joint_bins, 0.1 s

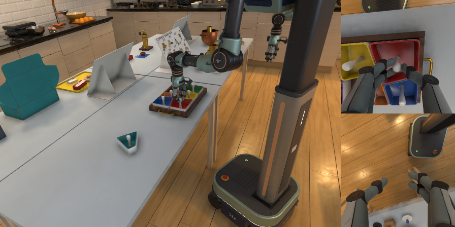R joints -46 52 127 35 -72 -64, 207 -359 173, 0 0 -100, -7 100 0, 44, tips 0 -31 145, 12 30 147, -12 30 146. L joints -7 8 91 10 -84 -73, 372 279 73, 0 -3 -100, -29 96 -3, 9, tips 0 14 146, 12 -14 147, -12 -12 146. Torso joints 890. Base. Camera -492 1007 686, 68 -51 -53, -64 -77 -7

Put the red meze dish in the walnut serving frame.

128 128 128 128 128 128 91 128 128 128 128 128 128 128 128 128 128 128 129 128 127 128 28 128 129 128 128 127 128 128 127 128 128 128 128 128
